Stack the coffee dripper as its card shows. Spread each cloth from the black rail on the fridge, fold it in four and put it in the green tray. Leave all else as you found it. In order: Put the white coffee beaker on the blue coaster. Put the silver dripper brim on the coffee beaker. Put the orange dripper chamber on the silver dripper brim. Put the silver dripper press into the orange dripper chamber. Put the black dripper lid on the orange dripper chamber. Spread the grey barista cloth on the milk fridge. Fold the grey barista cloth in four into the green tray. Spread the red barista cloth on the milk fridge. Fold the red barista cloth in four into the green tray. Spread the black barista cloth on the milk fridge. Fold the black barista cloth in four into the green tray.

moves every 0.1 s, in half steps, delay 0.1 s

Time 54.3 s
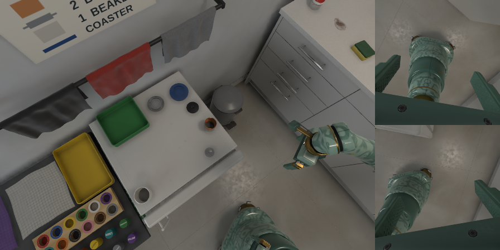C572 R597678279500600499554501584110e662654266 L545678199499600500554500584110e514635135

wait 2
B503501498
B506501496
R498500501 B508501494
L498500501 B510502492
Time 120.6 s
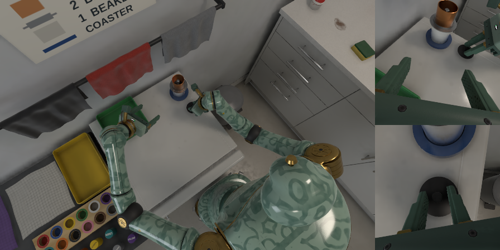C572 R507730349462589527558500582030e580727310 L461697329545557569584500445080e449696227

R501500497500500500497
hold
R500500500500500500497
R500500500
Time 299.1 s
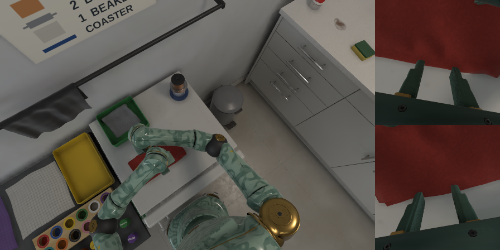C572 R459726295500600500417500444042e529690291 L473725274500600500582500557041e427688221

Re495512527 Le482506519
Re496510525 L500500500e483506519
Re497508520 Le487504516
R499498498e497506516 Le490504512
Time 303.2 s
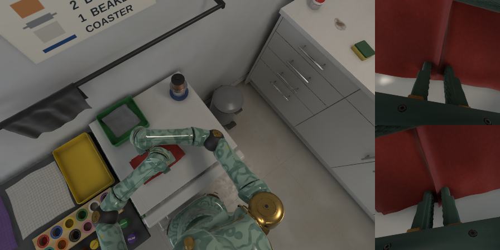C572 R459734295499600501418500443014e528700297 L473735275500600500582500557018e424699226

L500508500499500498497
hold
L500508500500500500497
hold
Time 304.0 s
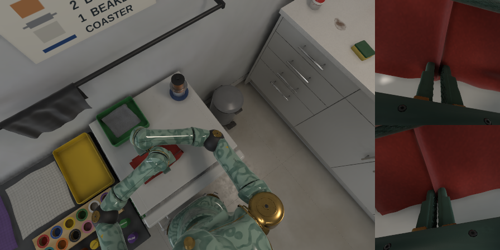C572 R458734295499600501418500443005e528700297 L474735275500600500583500556008e425699226

R503510501499500498500 L500508500500500500497
hold
hold
hold
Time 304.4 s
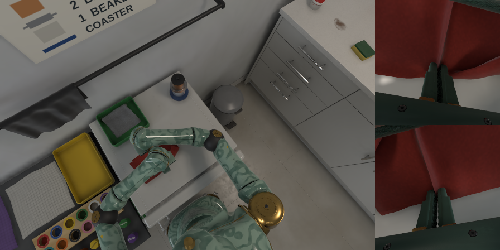C572 R458734295499600501418500443005e528700297 L474735275500600500583500556003e424699226

hold
hold
hold
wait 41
R505492502 L497490499500498500500
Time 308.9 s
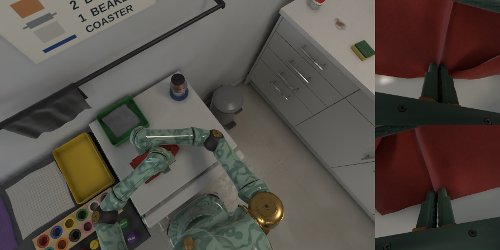C572 R458734295499600501418500443005e528700297 L474735275500600500583500556003e424699226

R506474504499502496500 L497470497
R503450503499502498495 L497448499500500500497
R500436500497500499500 L499436498e493450511
R498428501497502499500 L499430498503502501500e493440509
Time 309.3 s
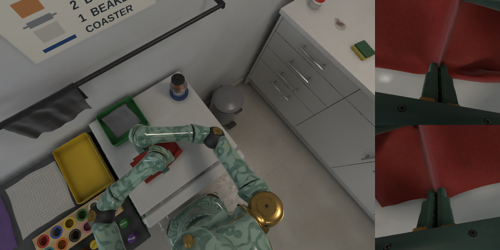C572 R459727296501600500417500444002e528691300 L473727275500600500582500557002e422690228

R499428503497504497500e495426510 L496430501503504503506e489424506
R499428503495504498500 L496428499503504503500
R499434504494506500500 L496434499503506503500
R498452507494512502500 L489452500500512506500
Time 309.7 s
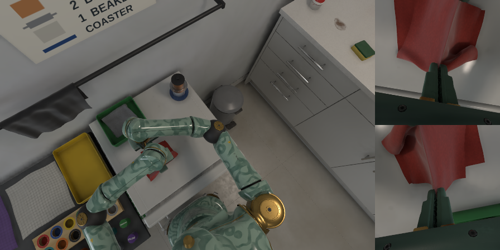C572 R459711296502600496416500446002e527677301 L472711275498600503584500555002e421674228

R499472509493518505500 L485472499497518510500
R499486509495520508500 L485486499495520510500e502470499
R499494509496522512500 L483494500495522510500e502476499
R498498507496524512500 L481496501495524510500e502480499
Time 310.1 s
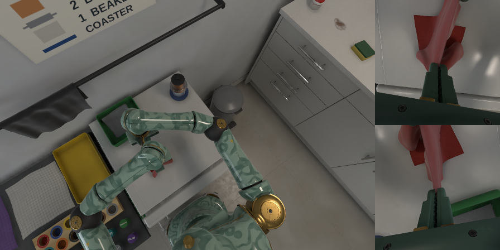C572 R458705299495600492409492460002e529675303 L468705276490600502591508540002e421668228

R501498508496524512500 L481498501495524510500e499478496
R501498508498524511500 L481498501496524512500
R500496506498524511500 L481496501498524511500
R500496506498524511500 L481496501498522511500e499482496
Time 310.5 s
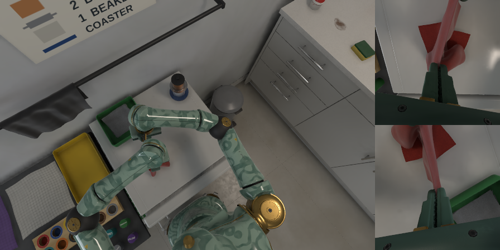C572 R458705300486599491404484476002e534678305 L464705276483599501596516524002e421665228

R500496506498524511500 L479496501498522513500e499480496
R502496506498524511500 L480496503498524513500e499484496
R502498506500524513500 L480496503500524511500e499484496
R499498504500524513500 L482496502500524513500e496494495
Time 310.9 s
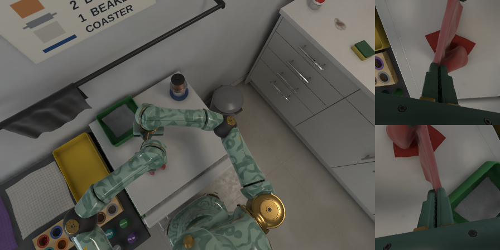C572 R458704302476597493403475494002e539681306 L460704277474597503596525507002e420660227

R499496504500524513500 L482496502500524513500e494502496
R501496504502524512500 L481498505500524513500e494498496
R501496504502524512500 L481498505500524513500e491494493
R501496502502524510500 L480496503502522512500e488500491
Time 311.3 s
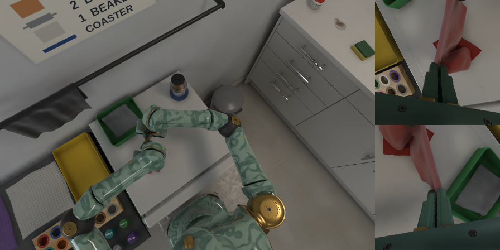C572 R458703303466594499407466511002e543683307 L455704278466594509593534489002e419660226

R501498502502524510500 L480496503504522511500
R500498500504524511500 L481498505503524509500
R500498500504524511500 L481498505502524510500e487512492
R500496500503524509500 L479498506504524511500e483504487
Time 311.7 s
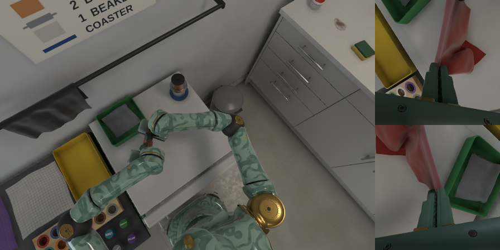C572 R458703303458590509415457529002e547684308 L450703279461590518586543471002e416663224

R500496500503524509500 L481498507504526511500
R499496498506524511500 L481496507503524509500
R499498498506524511500 L479496508505524509500
R499498498505526509500 L481498507508524510500
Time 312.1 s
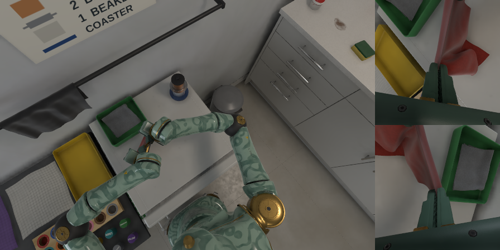C572 R458703303454587519424450541002e548684308 L446703281459587528576549459002e412667221

R499496496507526508500 L482498509508524510500
R499496496507524508500 L482498509505524509500e481522483
R499498496507524508500 L482498509507524508500
R499498496507524508500 L482498509507524508500
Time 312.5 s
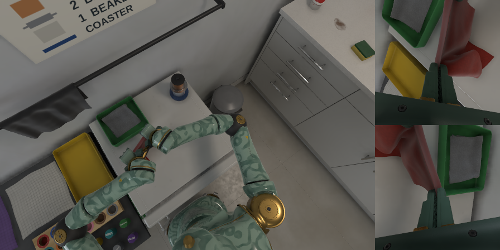C572 R458702303453582532436444553002e547683308 L442702283459582540564557448002e408673218

R498496494509524507500 L483498511507524508500
R498496494508520505500 L484498510509522507500
R498498494506518506500 L488498509508520505500
R499498496506516506500 L490498508506516504500
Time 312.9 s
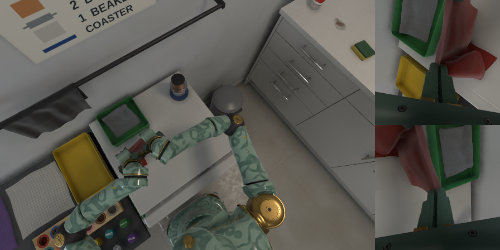C572 R457702302455578544449437559002e544680308 L438702285463577551551563441002e405683214

R499496496506514504500 L491498505506512504500
R499496496503510503500 L495498504505510502500
R499498498503508501500 L496498501503508503500
L498500501
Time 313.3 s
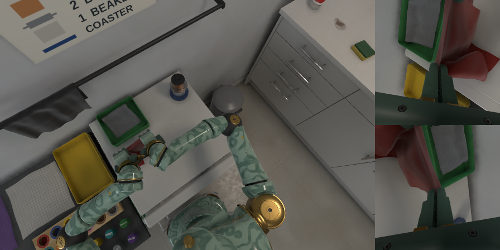C572 R457702301458575552457434561002e541678307 L436702287466574558543567439002e404687211

hold
hold
hold
hold
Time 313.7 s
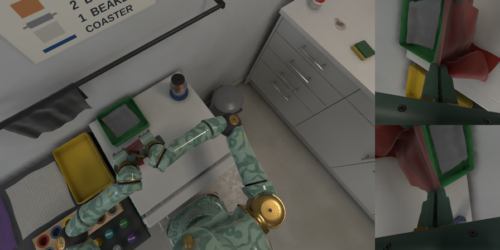C572 R457702301458575552457434561002e541678307 L436702287466574558542567439002e404687211

R501500497 L502498499
hold
R501498497 L501498497
hold
hold
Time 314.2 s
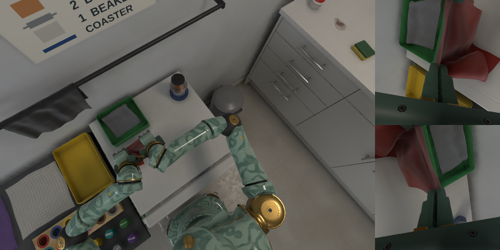C572 R457702301458575552457434561002e541678307 L436702287466574558542567439002e404687211

hold
hold
hold
R501496497 L502494499
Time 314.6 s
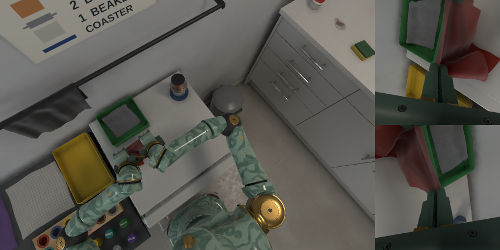C572 R457702301458575552457434561002e541678307 L436702287466574558542567439002e404687211

R501484497e503480497 L502484499e498470494
R501470497e508456493 L503470497e497444486
R503456497501500502500e511442490 L502458495e500432483
R503448497e510438488 L501450496502500499500e502430482
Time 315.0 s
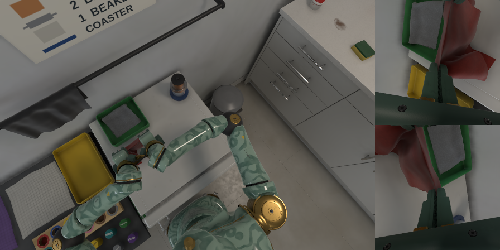C572 R457697301458574552457433561002e542669306 L436697286466574558542567439002e403677209

R502448499e510438486 L499448498e505432483
R501454497e508444487 L502452499e508438487
R499454498e508448487 L502454499e509442488
R502458499e506454487 L502458499e509450488
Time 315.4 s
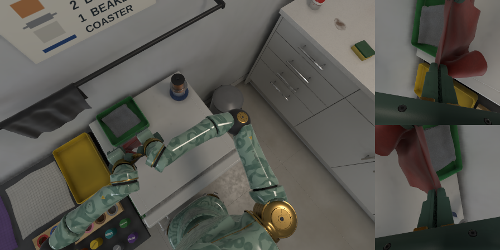C572 R457686301458574552458433561002e544656303 L437686286466574558543567439002e405662206

R500458500e506452487 L500456500e509448488
R500460500e506454487 L501460497e509450488
R502458499e506454487 L501458497e509450488
R502458499e504454488 L500458500e507450491
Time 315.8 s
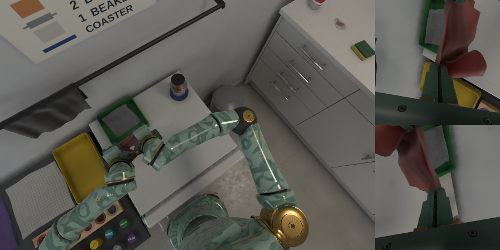C572 R457676301458574552458433561002e546646300 L436676286466574558543567439002e407651203

R500462500e503458490 L500462500e508454493
R500466500e503462490 L500466500e508460493
R500476500e503468490 L500476500e507464491
R500490500500500500500e502482493 L500488500498500501500e504478494
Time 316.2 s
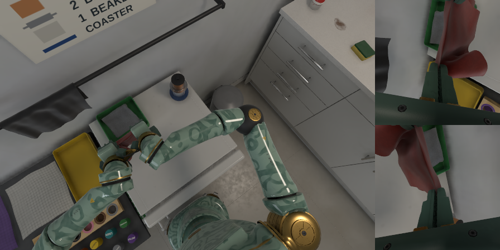C572 R457668301458574552458433561002e547637298 L436669286466574558543567439002e408641202

Le502492499
hold
L500498500
hold
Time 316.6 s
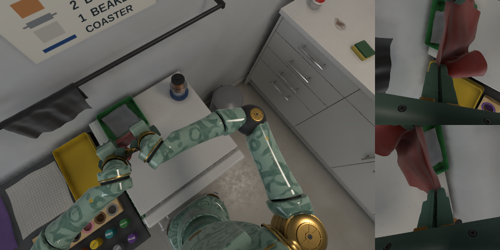C572 R456668301458574552457433561002e547637298 L436668287466575557543567439002e408641202

hold
hold
hold
hold
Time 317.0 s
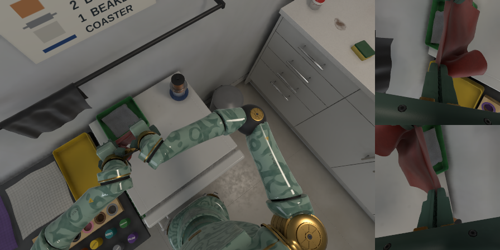C572 R457668301458574552457433561002e547637298 L436668287466574557542567439002e408640202

hold
hold
hold
hold
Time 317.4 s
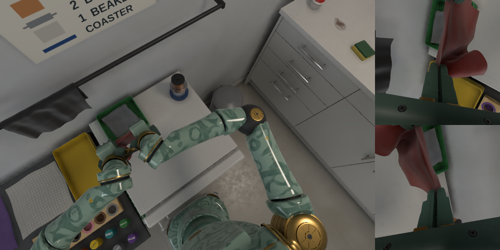C572 R457668301458574552457433561002e547637298 L436668287466574557542567439002e408640202

hold
hold
hold
hold
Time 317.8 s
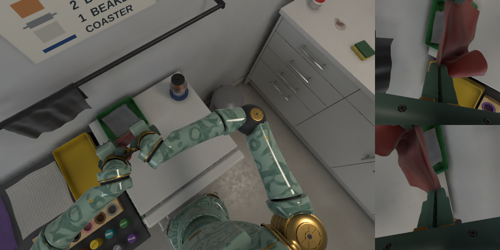C572 R457668301458574552457433561002e547637298 L436668287466574557542567439002e408640202

hold
R502498499500500500514
hold
R499498498500500500506
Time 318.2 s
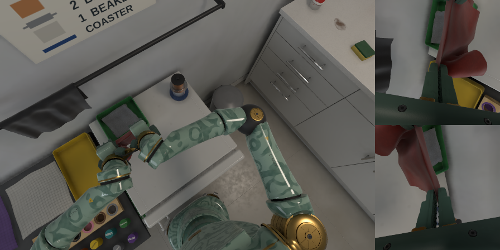C572 R457668301458574552457433561016e547637298 L436668287466574557542567439002e408640202

R502494495
R505490492500500500503
R512488491
R521488492500500500508 L502496499
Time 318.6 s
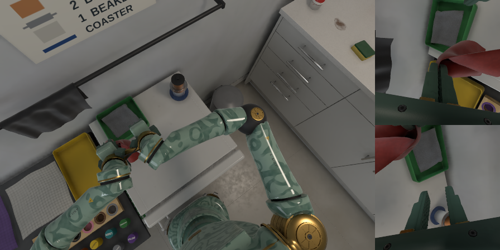C572 R458667300458575552457433561025e548636298 L436668287466574557542567439002e408640202

R531488493 L502492499502502499500
R544488492498500501504 L504490499
R546494492494500506500 L503488497501502497500
R540502492487502511500 L506486498
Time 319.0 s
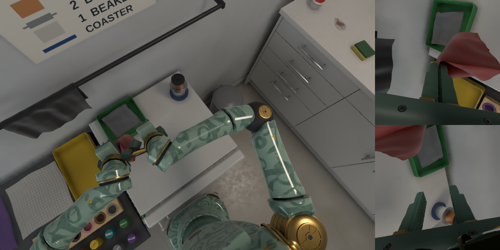C572 R465664299457575551458433562037e556634300 L437667286467574558542567439002e408640201

R531510493482502515500 L506486498
R526516495479500518503 L504486499502502499500
R522518496478500521500 L504484499
R522518496478502521500 L504484499501502497500
